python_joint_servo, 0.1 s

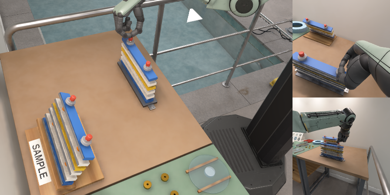R joints 29 30 73 39 -86 -32, 679 -144 170, -8 37 -93, 97 24 1, 0, tips 23 47 128, 25 63 131, 8 52 89, -14 48 80. Torso joints 773. Base. Camera 852 692 812, -20 -63 -75, -98 20 9
arm.servo_j([0.499, 0.519, 1.279, 0.688, -1.501, -0.557])
arm.gripper.move(0.000)
arm.move_thumb(0.023, 0.047, 0.128)
arm.move_index(0.025, 0.063, 0.131)
arm.move_middle(0.008, 0.052, 0.089)
arm.move_ring(-0.014, 0.048, 0.080)
torso.move(0.773)
base.move(0.000, 0.000, 0.000)

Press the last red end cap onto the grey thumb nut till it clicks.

arm.servo_j([0.497, 0.520, 1.257, 0.686, -1.488, -0.567])
arm.move_thumb(0.022, 0.049, 0.127)
arm.move_index(0.025, 0.059, 0.129)
